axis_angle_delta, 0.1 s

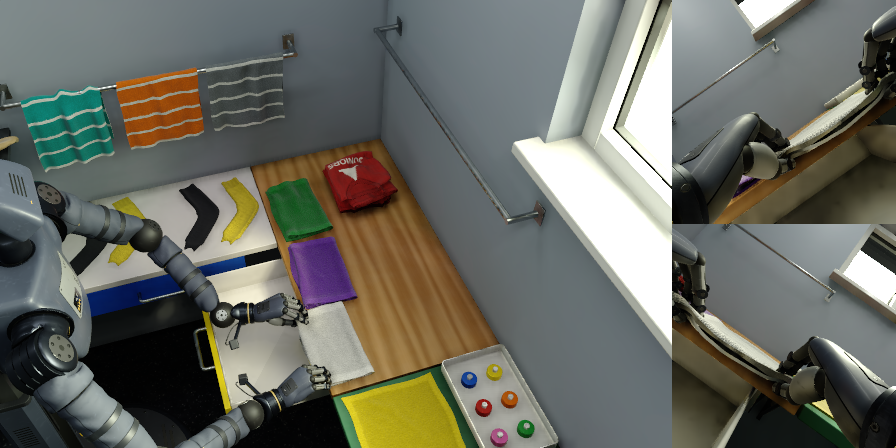R 649 -181 815, 77 19 -61, 59 15 79, 8, tips 15 34 126, 21 58 127, 4 57 127, -13 52 122, -28 54 109. L 649 7 816, 77 -19 -61, -59 14 -79, 7, tips 15 -34 126, 22 -57 127, 3 -57 128, -13 -53 122, -28 -52 110. Base. Camera 400 -1091 2397, 21 66 -73, 95 -31 -1

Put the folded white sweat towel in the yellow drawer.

right position: 0.0 0.0 0.1; rotation: 0.15 -0.99 0.00 0.5; gripper: 0.0; thumb: 0.0 0.4 -0.1; index: 0.0 -0.3 -0.1; middle: 0.0 -0.9 -0.2; ring: 0.0 -0.5 0.0; little: 0.0 -0.5 0.0
left position: 0.0 0.0 0.0; rotation: -0.17 0.98 0.10 0.1; gripper: 0.0; thumb: 0.3 -2.8 -1.1; index: -0.2 1.7 -0.7; middle: 0.1 1.2 -0.6; ring: 0.0 0.7 -0.1; little: 0.0 0.3 0.0
base: 0.0 0.0 0.0
